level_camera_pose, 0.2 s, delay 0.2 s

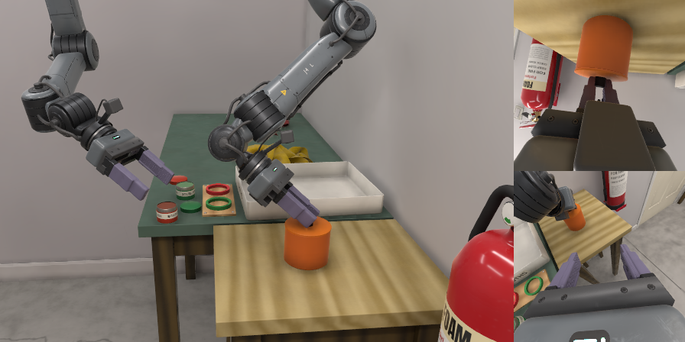R -189 308 787, 78 54 -31, -38 0 -93, 74. L 104 370 783, 75 60 -27, 34 0 94, 17. Base. Camera 464, 0 34 94, 100 -1 0
R453577447578554469462500407074 L526593446575560473534500594017 B500500500

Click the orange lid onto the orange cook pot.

L526593446575561473534500594042
